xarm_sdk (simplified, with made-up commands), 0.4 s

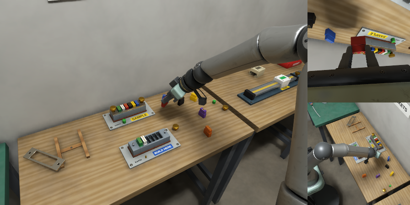R 628 -85 109, 54 28 -79, -47 88 0, 28. Camera 83 303 632, 66 -40 -64, -49 -87 3
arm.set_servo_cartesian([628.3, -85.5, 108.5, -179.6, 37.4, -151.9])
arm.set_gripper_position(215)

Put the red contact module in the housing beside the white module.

arm.set_servo_cartesian([572.1, -12.1, 108.0, -180.2, 37.6, -116.3])
arm.set_gripper_position(0)
